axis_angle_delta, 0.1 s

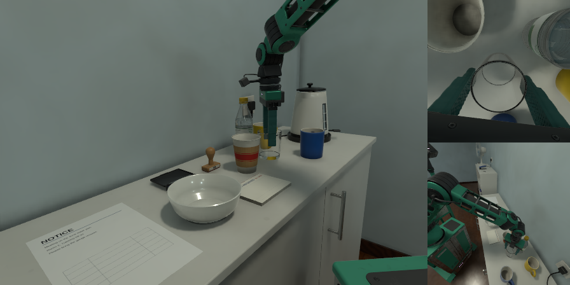R 897 158 81, 0 -1 -100, 100 -5 0, 79. Camera 42 367 319, 96 -2 -27, -4 -100 -5

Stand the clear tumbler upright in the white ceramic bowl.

position: 0.1 0.1 4.9; rotation: 0.31 -0.95 0.07 0.1; gripper: 7.1
